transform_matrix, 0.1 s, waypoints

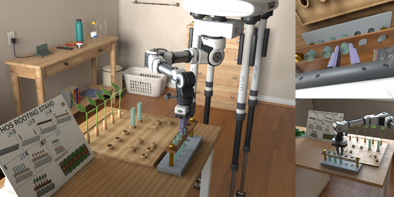R 779 106 122, 1 0 -100, -99 -16 -1, 23. Base. Camera 2021 689 775, -80 -49 -35, -53 85 2
matrix: 0.159 -0.987 0.009 0.779 -0.987 -0.159 0.002 0.106 0.000 -0.009 -1.000 0.122; gripper: 0.023
base: 0.000 0.000 0.000

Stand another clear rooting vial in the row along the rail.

matrix: 0.167 -0.986 0.011 0.780 -0.986 -0.167 -0.003 0.106 0.005 -0.010 -1.000 0.120; gripper: 0.031
